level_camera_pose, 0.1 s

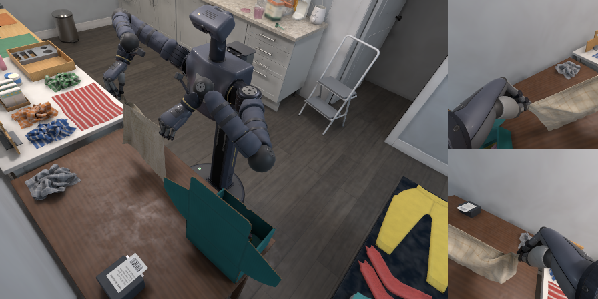R -362 680 936, 14 96 -24, -68 -9 -73, 0, tips 16 44 125, 21 52 126, 5 45 125, -13 47 122, -28 49 110. L -146 680 738, -25 96 11, 67 9 73, 0, tips 15 -47 124, 25 -50 126, 3 -48 125, -13 -47 121, -27 -49 109. Base. Camera 1057, 8 71 70, 99 -11 0
R410670484514596476432491427000t500500500i500500500m500500500r500500500l500500500 L463670435475596511567509573000t500500500i500500500m500500500r500500500l500500500 B500500500

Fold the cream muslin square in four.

Rt502526489i499482493m500495497l500501500 L464670435t503479491i495513494m502506497
